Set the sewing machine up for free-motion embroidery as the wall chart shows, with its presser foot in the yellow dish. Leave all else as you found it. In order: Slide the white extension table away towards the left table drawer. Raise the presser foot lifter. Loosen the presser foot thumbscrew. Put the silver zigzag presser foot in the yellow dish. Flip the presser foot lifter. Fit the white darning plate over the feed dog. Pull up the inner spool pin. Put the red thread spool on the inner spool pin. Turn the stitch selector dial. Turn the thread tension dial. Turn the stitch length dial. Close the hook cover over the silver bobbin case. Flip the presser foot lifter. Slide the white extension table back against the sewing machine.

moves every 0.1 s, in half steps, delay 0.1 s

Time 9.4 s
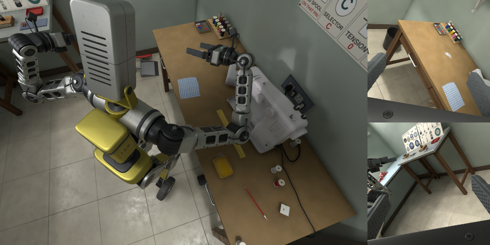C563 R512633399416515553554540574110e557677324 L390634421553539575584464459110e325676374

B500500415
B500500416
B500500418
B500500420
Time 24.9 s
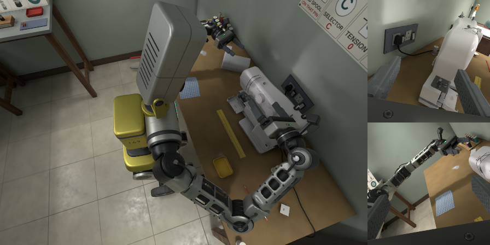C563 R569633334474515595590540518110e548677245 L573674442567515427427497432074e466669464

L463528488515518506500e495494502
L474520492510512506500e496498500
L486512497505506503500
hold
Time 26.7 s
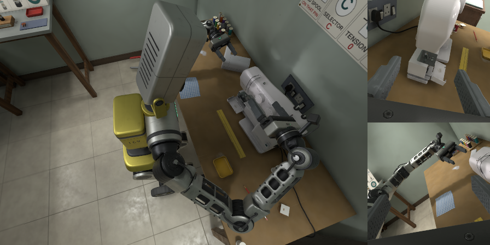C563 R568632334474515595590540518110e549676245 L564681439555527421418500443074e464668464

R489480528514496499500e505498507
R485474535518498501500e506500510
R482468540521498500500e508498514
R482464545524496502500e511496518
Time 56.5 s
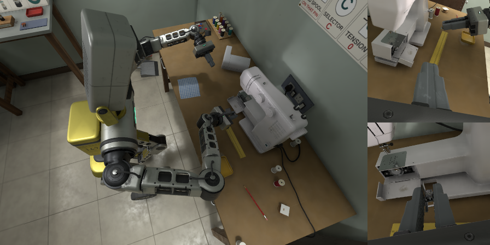C563 R567703361579544543548500412014e522658269 L541685427549534419414500448000e445678452

hold
hold
R495502488499500502500
R490504473498498503500
R485506453497498505500
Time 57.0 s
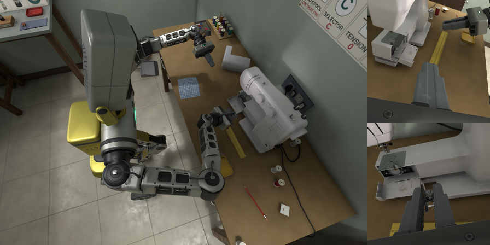C563 R567704361579544543548500412014e522658268 L541685427549534419414500448000e445678452

R479510435496498507500
R471512417495496509500
R466514402495494509500
R463516391494496510500
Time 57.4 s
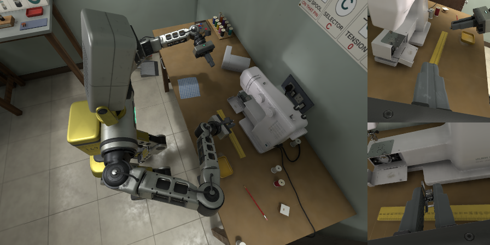C563 R562706347575549543550500413014e519657255 L540685427549534419414500448000e445678452

R461518391491496511500
R461516391491494511500
R463516391493494512500
R463516391493496512500
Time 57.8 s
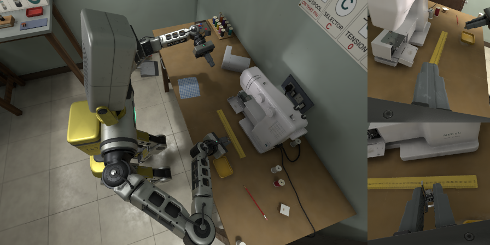C563 R554709324570557543553499415014e509654232 L540685427549534419414500448000e445678452

R465516395493496512500
R468514411494496510500
R474512428496496507500
R483508449495498504500
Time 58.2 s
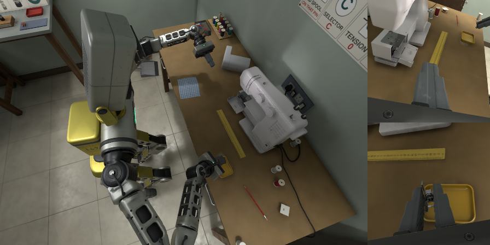C563 R546712303563564543556500417014e491653214 L540685427549534419414500448000e445678452

R489506466
R495504484498500503500
hold
R501500498
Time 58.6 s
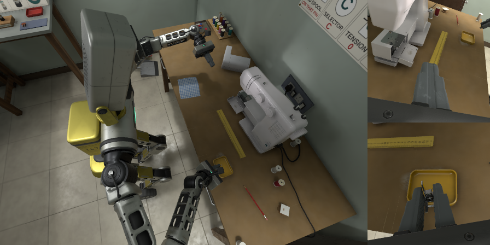C563 R543713295561567542557500418014e482654209 L540685427549534419414500448000e445678452

hold
R500500500501500498500
R506510506502500497500
R513520510503500495500
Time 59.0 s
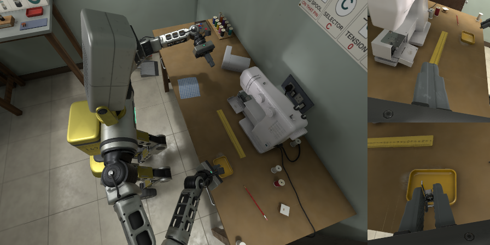C563 R544714295561567542557500418014e482654209 L540685427549534419414500448000e445678452

R522532515505500491500
R527540518508500491500
R529544521508500491500
R528542520506500490500
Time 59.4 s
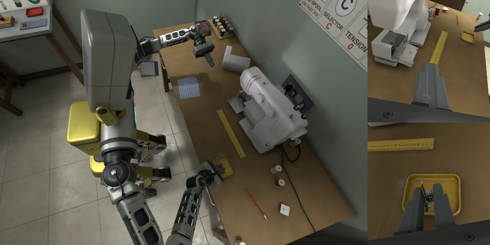C563 R548721298565561545557500418014e487657212 L540685427549534419414500448000e445678452

R521538519505500491500
R515534513505500496500
R509528508
R507520504501500498500
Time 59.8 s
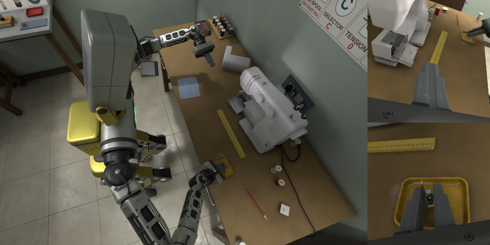C563 R553729301568556547557500418014e493663216 L540685427549534419414500448000e445678452

R503512502
R502504501500500500512
hold
hold
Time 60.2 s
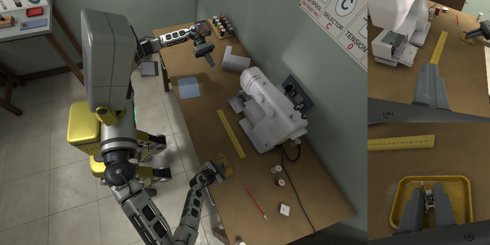C563 R554731302568556547557500418026e494665217 L540685427549534419414500448000e445678452

hold
hold
hold
R498486496
R495468493
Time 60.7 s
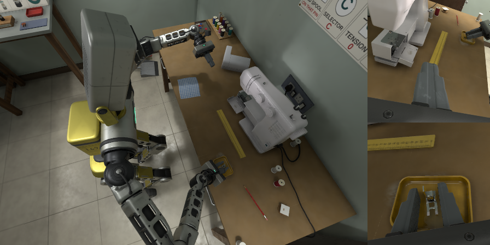C563 R553731302568556547557500418026e494665217 L540685427549534419414500448000e445678452

R499446481500506500500
R516438468499514497506
R556456446500530496500
R593484429500544496509
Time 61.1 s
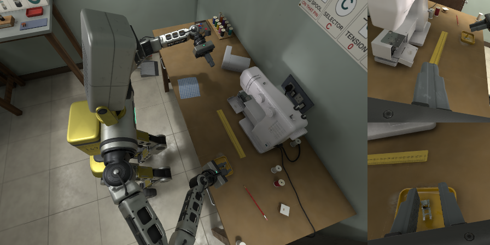C563 R556720297572555542551499414032e490660214 L540685427549534419414500448000e445678452

R612500421500550496500e531498522
R613502419501552494505e541498533
R613500419501552494500e545506539
R611502418501552494504
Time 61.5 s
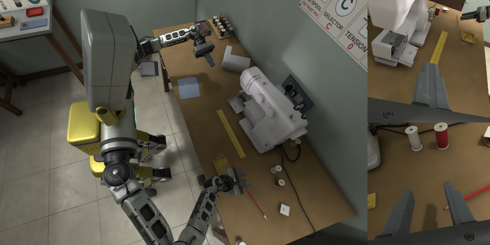C563 R579719280584552513516499401041e495659217 L540685427549534419414500448000e445678452

R608504419500554496500
R604504421498552495503
R592502430498546495500
R577502440500538496500
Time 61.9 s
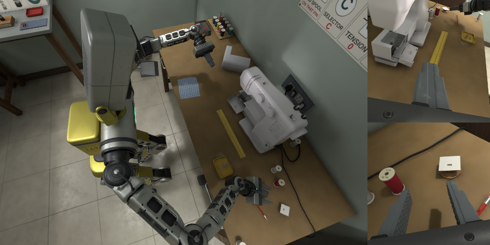C563 R602720263585549481479499402048e505662228 L541685427549534419414500448000e445677452

R554502457500528496500
R535502474499518497500
R516500488
R506500497500502500500
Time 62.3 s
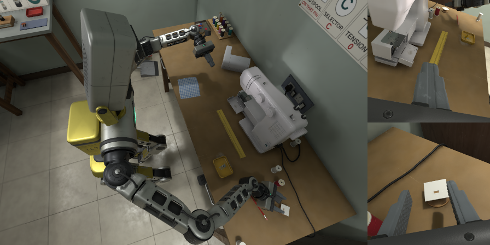C563 R612720255581547466461500408048e511665238 L540685427549534419414500448000e445677452

hold
hold
hold
hold
R507510492
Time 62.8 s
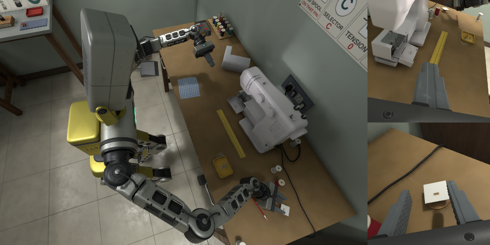C563 R613720254581547466461500408048e512665238 L540685427549534419414500448000e445677452

R515522486500502500500
R522530481
R525530484
R520528486
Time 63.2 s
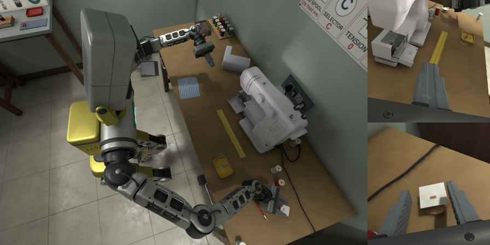C563 R616725251581547465460500408048e513668241 L540685427549534419414500448000e445677452

R514520492
R506510497
R503502499
hold
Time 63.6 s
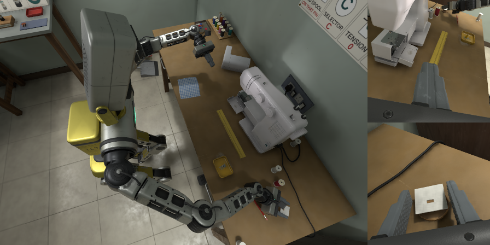C563 R619728250581547465460500408048e514671245 L540685427549534419414500448000e445677452

R500500500500500500488
hold
R500500500
hold
hold
R500500500500500500494
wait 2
R500486500
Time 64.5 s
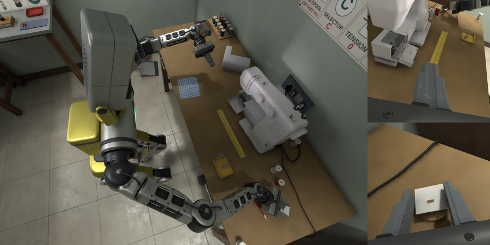C563 R619728250581547465460500408041e514671245 L540685427549534419414500448000e445677452

R499470502
R499454506
R495448518500498500500e496466482
R484456548500492500500e499466486
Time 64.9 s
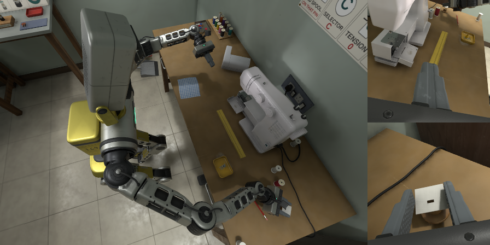C563 R619723250581547465460500408041e514668243 L540685427549534419414500448000e445677452

R474472579500486500500
R467484599500482500500
R464490604500482500500
R465492607500482500500
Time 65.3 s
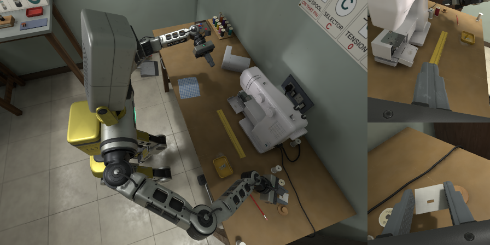C563 R613716265584547472469500405041e513663241 L540685427548534419414500448000e445678452

R465492607500482500500
R464492604500482500500
R463492606502482501500e514492528
R463492606502482501500e514494533
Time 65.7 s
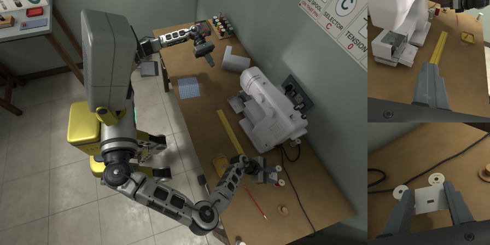C563 R606714288587547484482500402041e515663245 L540685427549534419414500448000e445678452

R463492606500482500500e515494538
R464492604500480500500
R464492604500480500500
R463490606500482500500
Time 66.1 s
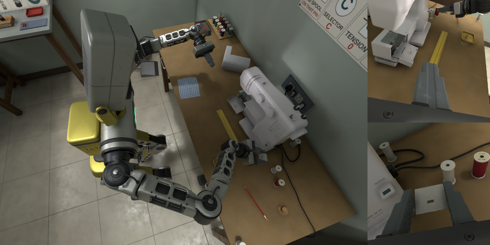C563 R598712310588547496495500400041e518661252 L540685427549534419414500448000e445678452

R463492606500482500500
R463492606500482500500
R463492606500482500500
R461492605500482500500
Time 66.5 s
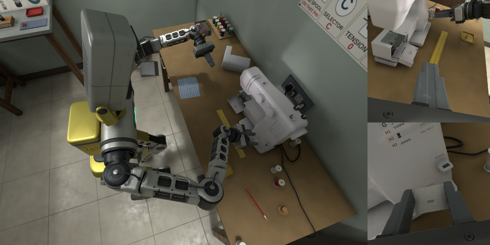C563 R590710333588547508509500400041e521662263 L540685427549534419414500448000e445678452

R461492605500482500500e504496562
R461492605500480500500e502492565
R463490606500480500500e498498568
R461490605500482500500e494504568
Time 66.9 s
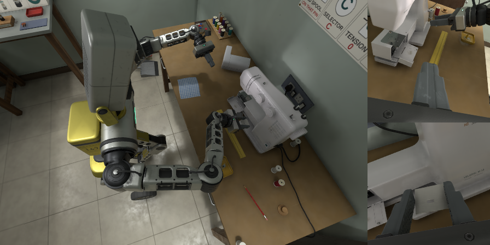C563 R581709355586547520522500403041e522661277 L540685427549534419414500448000e445678452

R461492605502482501500e491500569
R462492603502482501500e488502567
R471494601500482500500e483504566
R496504585500486500500
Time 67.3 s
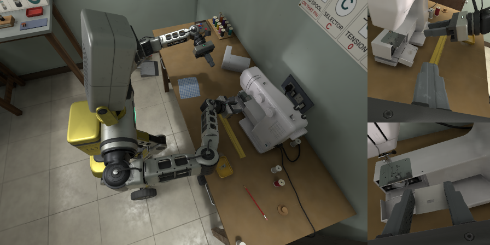C563 R573707378582547531535500406041e520662292 L540685427549534419414500448000e445678452

R523512566501490498500
R534514542
R529512521
R518508505
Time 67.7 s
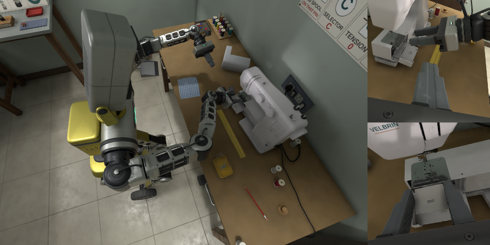C563 R576708393580547537542500409041e515665304 L541685427549534419414500448000e445678452

hold
hold
hold
R498500499
R494500499 B503500500
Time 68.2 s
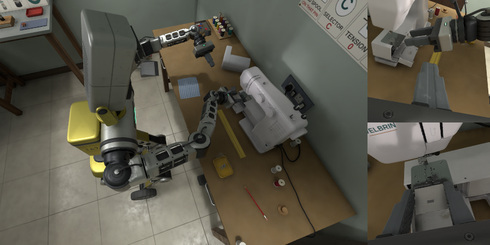C563 R578709394580547537542500409041e514666306 L540685427549534419414500448000e445678452

R488500500 B506500499
R485500498 L503502499 B509500499
R480500495 B511500498
R474500497 L501500498 B513500498
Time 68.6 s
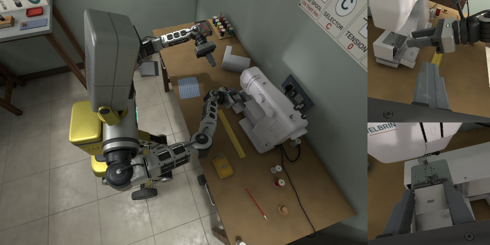C563 R578709393580547537542500409041e517665305 L543685428548534419414500449000e448678453

R471502498 B515500498
R471500498 B515500499
R473500499 B514500499
R473500499 B512500498
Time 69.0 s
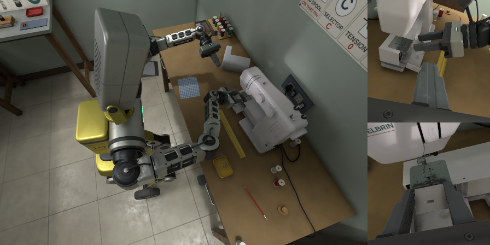C563 R578709393580547537541500409041e524665304 L550685428548534419414500449000e454678454

R478500499 B511500498
R482500499 B508500499
R488500500499498502500 B505500500
R494500503 L496498502
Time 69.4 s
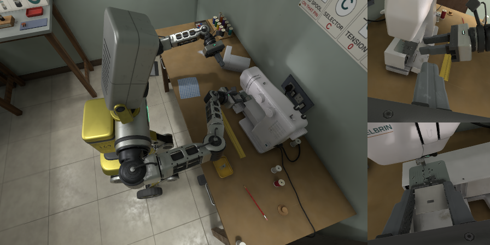C563 R578710393581547536541500409041e528665303 L555685428548534419414500449000e459678454

R496500502 B501500500
R495500502 B502500500
R496500500 B503500499
R495500497 L503500499 B504500499
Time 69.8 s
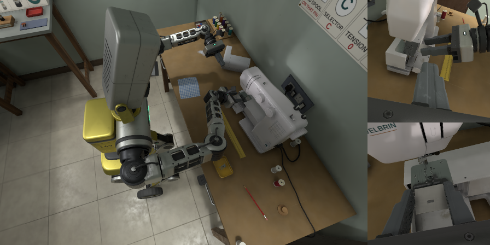C563 R578709394580547537542500409041e529665304 L555685429548534419414500449000e460678455

R492500498 B504500499
R488500500 L500500500 B505500500
R486500501 B506500500
R484500500 B508500499
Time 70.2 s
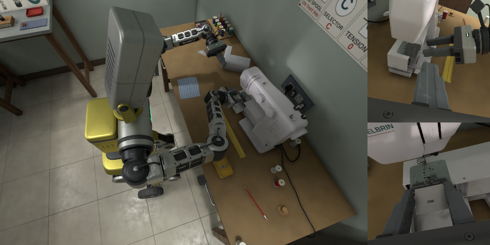C563 R578709393580547537542500409041e531665303 L557685429547534419414500450000e462678455

R485500498 L501500498 B508500499
R486500497 B509500499
R481500496 L501500498 B509500499
R480500498 B510500498
